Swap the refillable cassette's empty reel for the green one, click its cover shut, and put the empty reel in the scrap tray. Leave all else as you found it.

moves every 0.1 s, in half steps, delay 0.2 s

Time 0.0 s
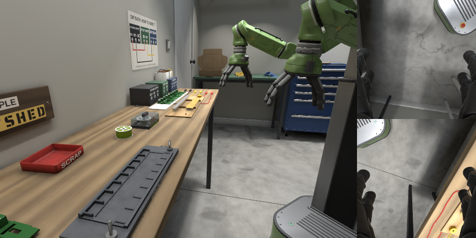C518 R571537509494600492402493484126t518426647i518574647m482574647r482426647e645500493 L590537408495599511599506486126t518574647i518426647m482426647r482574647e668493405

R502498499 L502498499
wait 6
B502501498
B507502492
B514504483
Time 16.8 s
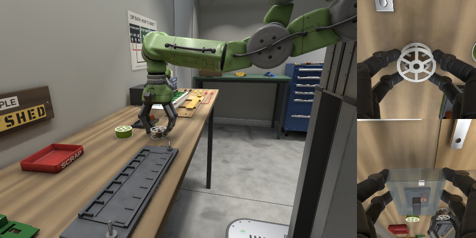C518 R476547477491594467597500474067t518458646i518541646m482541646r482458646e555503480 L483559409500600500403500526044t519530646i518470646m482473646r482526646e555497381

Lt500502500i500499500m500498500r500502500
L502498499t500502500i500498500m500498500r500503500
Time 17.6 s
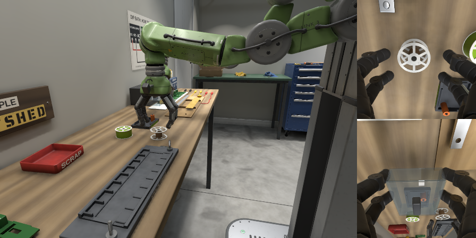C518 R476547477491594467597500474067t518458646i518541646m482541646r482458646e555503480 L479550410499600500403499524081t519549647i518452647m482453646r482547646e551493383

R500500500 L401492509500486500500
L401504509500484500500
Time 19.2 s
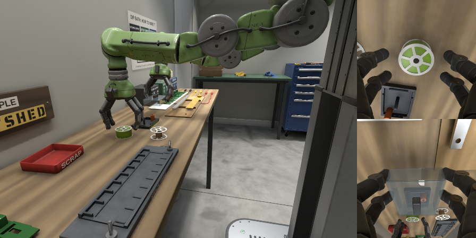C518 R476547477491594467597500474067t518458646i518541646m482541646r482458646e555503480 L453557412500600500401500510067t518540647i518458646m482458646r482541646e527490389

Lt500489500i500512500m500512500r500488500
Lt500488500i500512500m500512500r500489500
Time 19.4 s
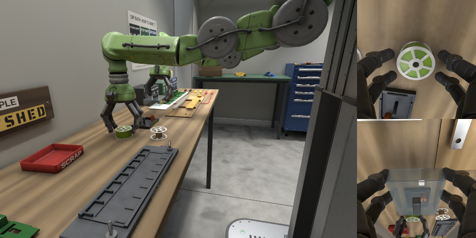C518 R476547477491594467597500474067t518458646i518541646m482541646r482458646e555503480 L452559412500600500401500510052t518534647i518466647m482467646r482532646e527491389

Lt500498500i500504500m500503500r500497500
Lt500494498i500512497m500510497r500490497
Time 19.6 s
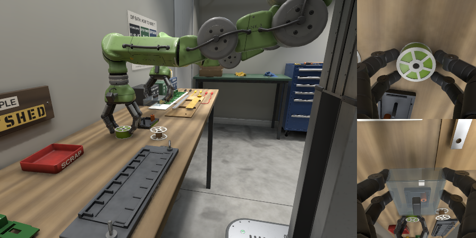C518 R476547477491594467597500474067t518458646i518541646m482541646r482458646e555503480 L452559412500600500401500510042t518529647i518470647m482472647r482527647e527491389

Lt500490496i500517494m500515495r500485495
Lt500487496i500519494m500516495r500483495
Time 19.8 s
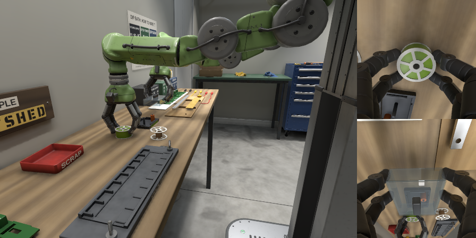C518 R476547477491594467597500474067t518458646i518541646m482541646r482458646e555503480 L453559412500600500401500510042t518529647i518471647m482473646r482527646e527491389

L503494501t500487496i500520494m500517495r500482494
L503474501t500485496i500522493m500519494r500479493
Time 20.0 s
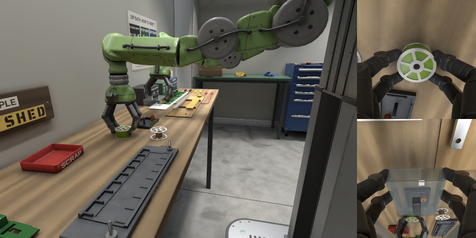C518 R476547477491594467597500474067t518458646i518541646m482541646r482458646e555503480 L452559412500600500401500510040t518528646i518472646m482474646r482526646e527491389

L504450502500502500500
L511432519500504500500
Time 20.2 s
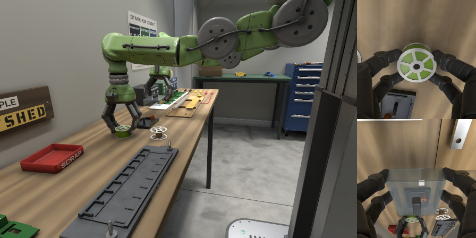C518 R476547477491594467597500474067t518458646i518541646m482541646r482458646e555503480 L452556412499600500401499510040t519528646i518472646m482475646r482526646e527491389

L523428540499508498500
L535446563499512498500
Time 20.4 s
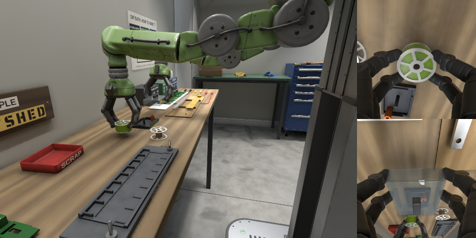C518 R476547477491594467597500474067t518458646i518541646m482541646r482458646e555503480 L454549415499600500401499512040t519528646i518472646m482475646r482525646e527488389

L542468580500514500500
L547490588500514500500
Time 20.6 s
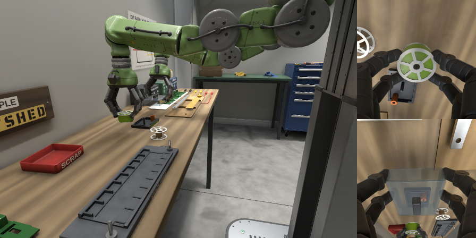C518 R476547477491594467597500474067t518458646i518541646m482541646r482458646e555503480 L458544422500600500401500517040t519528646i518472646m482475646r482525646e529486392

L545504585500514500500
L534520561502510499500
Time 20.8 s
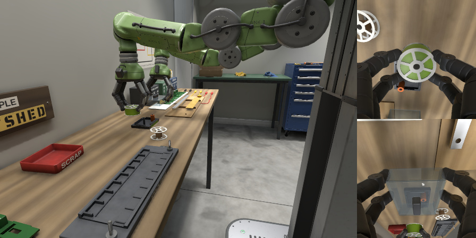C518 R476547478491594467597500474067t518458646i518541646m482541646r482458646e555503480 L462543432499600499402500522040t519528646i518472646m482475646r482525646e531486396

L520528535502506499500
L508520514
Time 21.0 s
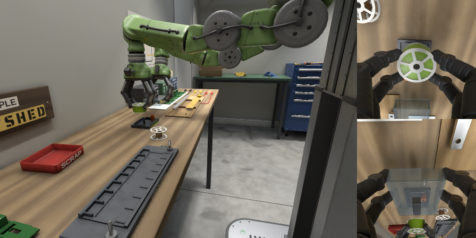C518 R476547478491594467597500474067t518458646i518541646m482541646r482458646e555503480 L465546438500600500403500525040t519528646i518472646m482475646r482525646e532487399

L504506502
hold
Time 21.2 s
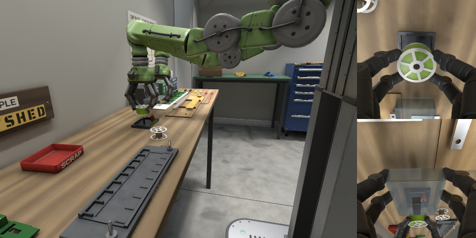C518 R476547478491594467597500474067t518458646i518541646m482541646r482458646e555503480 L466548439500600499403500526040t519528646i518472646m482475646r482525646e532488399

hold
L502506496
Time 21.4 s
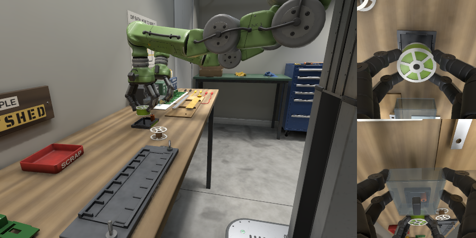C518 R476547477491594467597500474067t518458646i518541646m482541646r482458646e555503480 L466548439500600500403500526040t519528646i518472646m482475646r482525646e533488399

L502514496
L502518496
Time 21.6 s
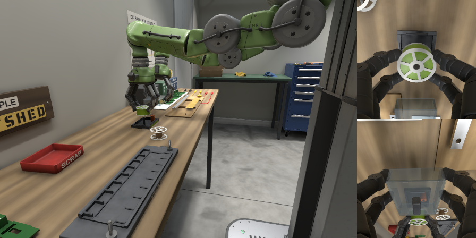C518 R476547478491594467597500474067t518458646i518541646m482541646r482458646e555503480 L466549438500600500403500526040t519528646i518472646m482475646r482525646e533488399

L501518497
L501520497
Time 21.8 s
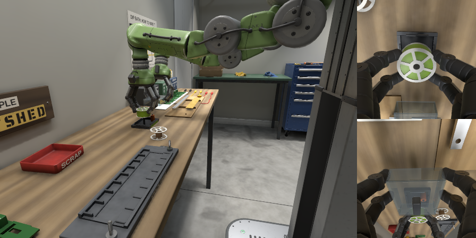C518 R476547478491594467597500474067t518458646i518541646m482541646r482458646e555503480 L466550438500600500403500526040t519528646i518472646m482475646r482525646e533489399

L503524498
L503524498
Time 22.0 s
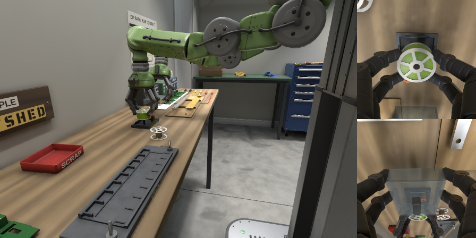C518 R476547478491594467597500474067t518458646i518541646m482541646r482458646e555503480 L466553438500600500403500526040t519528646i518472646m482475646r482525646e533490399

L502520499
L502514499
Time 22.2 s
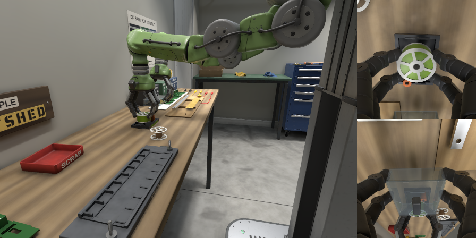C518 R476547478491594467597500474067t518458646i518541646m482541646r482458646e555503480 L466555438500600500403500526040t519528646i518472646m482475646r482525646e533491399

L502510499
hold
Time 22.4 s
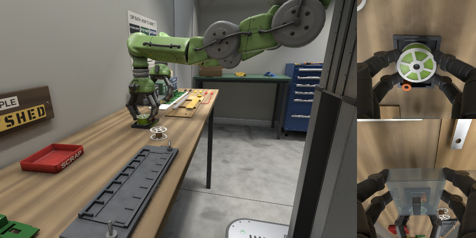C518 R476547478491594467597500474067t518458646i518541646m482541646r482458646e555503480 L466557438500600500403500526040t519528646i518472646m482475646r482525646e533492399

hold
hold
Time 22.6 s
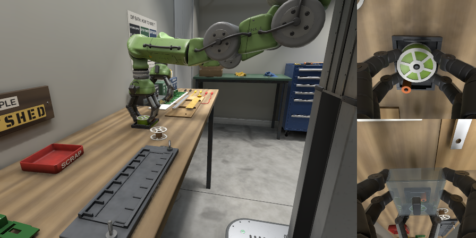C518 R476547478491594467597500474067t518458646i518541646m482541646r482458646e555503480 L466558438500600500403500526040t519528646i518472646m482475646r482525646e533492399

hold
L502500499t500493498i500511497m500510497r500490497
L502502499t500501500i500501500m500501500r500499500
Li500499500m500499500r500501500
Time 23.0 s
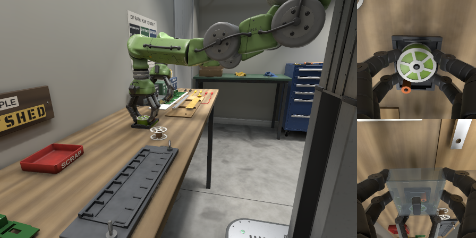C518 R476547478491594467597500474067t518458646i518541646m482541646r482458646e555503480 L466558438500600500403500526040t519528646i518472646m482474646r482526646e533492399

Lt500501500i500499500m500499500r500501500
L503498498t500502500i500498500m500498500r500502500
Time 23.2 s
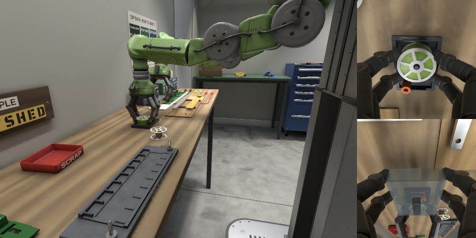C518 R476547478491594467597500474067t518458646i518541646m482541646r482458646e555503480 L466558438500600500403500526043t519530646i518470646m482473646r482527646e533492399

L503492498t500503500i500498500m500498500r500502500
L501476497504492500500t500509500i500491500m500489500r500511500
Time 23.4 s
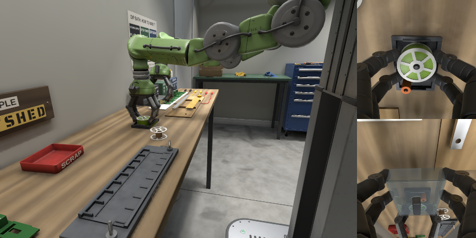C518 R476547478491594467597500474067t518458646i518541646m482541646r482458646e555503480 L466558438500600500403500526045t519530646i518470646m482472646r482528646e533493399

L502460496510484501500t500513500i500487500m500485500r500516500
L507448489513476502500t500516500i500483500m500481500r500519500
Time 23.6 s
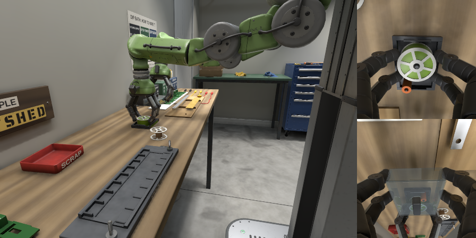C518 R476547478491594467597500474067t518458646i518541646m482541646r482458646e555503480 L466556438500600501403500524051t519534646i518467646m482469646r482531646e533492399

L515448478514470501500
L524466458517468502500m500492500r500507500
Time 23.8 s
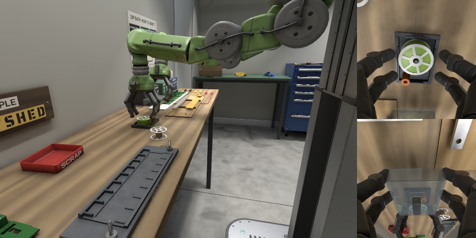C518 R476547478491594467597500474067t518458646i518541646m482541646r482458646e555503480 L466550437498600507401497513076t519546646i518455647m482455646r482545646e535492396

R501498495 L533488441519468501500i500497500
R497502479 L540500430519468501500
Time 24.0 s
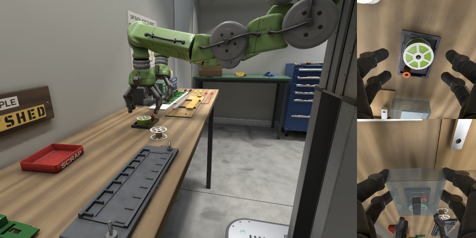C518 R476547478491594467597500474067t518458646i518541646m482541646r482458646e555503480 L469547433496599513400496501083t519549646i518451646m482451646r482549646e539494392

R493504456 L541502427517468502500
R485508430502498499500 L542504429516468500500
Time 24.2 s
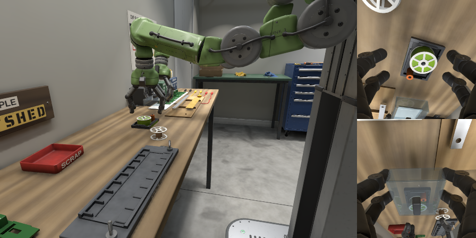C518 R475547475491594467597500474067t518458646i518541646m482541646r482458646e555504480 L473547425494598519401496489083t519550646i518450646m482450646r482549646e546498386

R481510416 L542504429516468500500
R479514408501498497500 L542504429516468500500
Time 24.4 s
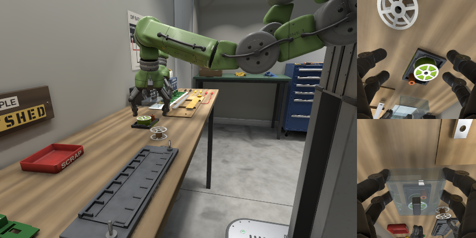C518 R473548467492594467597500475067t518458646i518541646m482541646r482458646e554504477 L477547418491597524403497477083t519550646i518450646m482450646r482549646e553501381

R481514412 L539506433516470500500
R485514430 L530516452512478500500
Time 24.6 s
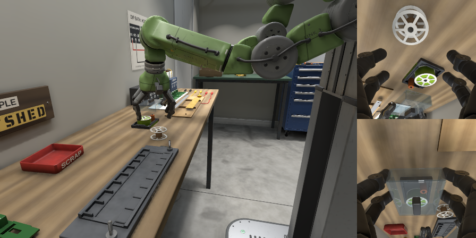C518 R471550460493594468597499476067t518458646i518541646m482541646r482458646e552503473 L480547413488595528405498468083t519550646i518450646m482450646r482549646e561504377

R491514452 L519526473507486500500
R495508475 L508518490
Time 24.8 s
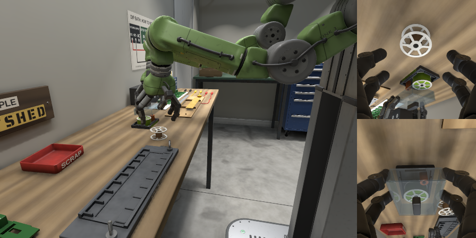C518 R470551452493594468597498476067t518458646i518541646m482541646r482458646e550503470 L483549407486594532408500460083t519550646i518450646m482450646r482549646e567505375

L503508498
hold
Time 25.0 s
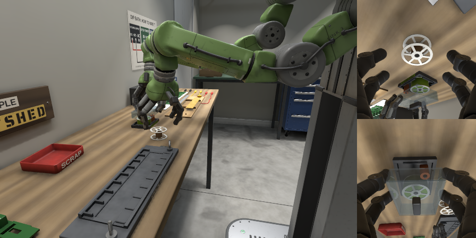C518 R469553448493594467597499476067t518458646i518541646m482541646r482458646e550503469 L484551406484593533410500457083t519550646i518450646m482450646r482549646e569507374

hold
hold
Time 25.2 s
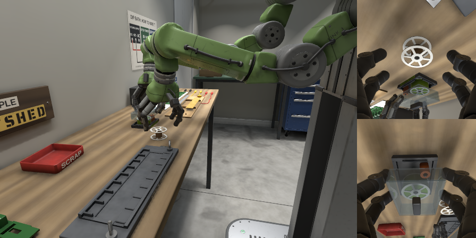C518 R469553448493594467597499476067t518458646i518541646m482541646r482458646e550503469 L484551406485593532410500457083t519550646i518450646m482450646r482549646e569507374

hold
hold
R502498503
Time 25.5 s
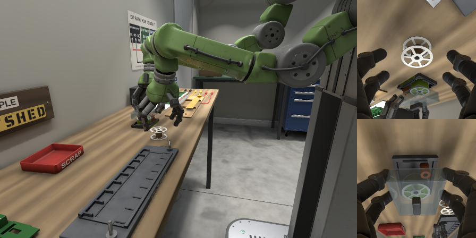C518 R469553448493594467597499476067t518458646i518541646m482541646r482458646e550503469 L484551406485593532409500458083t519550646i518450646m482450646r482549646e569507374

hold
hold
hold
